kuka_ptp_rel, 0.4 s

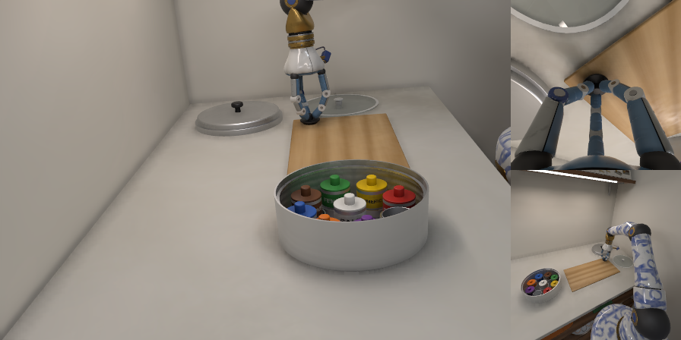R joints 33 49 19 68 -11 69 -131, 584 -199 35, -4 10 -99, -43 90 11, 11, tips 0 -12 147, 13 8 147, -12 7 148. Torso joints 458. Base. Camera 547 1025 388, 13 -92 -37, -99 -10 -10

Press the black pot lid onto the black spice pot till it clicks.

PTP_REL {A1 -0.58, A2 -2.70, A3 0.54, A4 2.24, A5 0.35, A6 0.45, A7 0.89}
GRIP(0.0)
SET_thumb({thumb_x 0.0, thumb_y 11.9, thumb_z -8.8})
SET_index({index_x -15.3, index_y -9.1, index_z -11.7})
SET_middle({middle_x 17.7, middle_y -9.8, middle_z -12.0})
